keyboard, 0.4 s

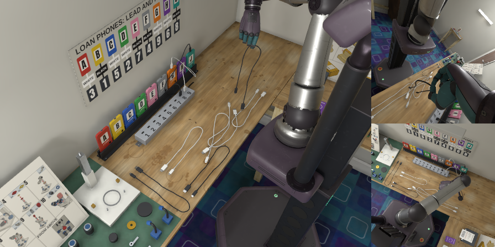R 258 801 1079, -1 100 -1, -13 -1 -99, 0, tips 18 39 107, 19 51 108, 7 45 63, -10 43 56, -22 42 51. Base. Camera 1168, 0 76 65, 100 0 0

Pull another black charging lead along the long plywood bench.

> d3 r5 w17
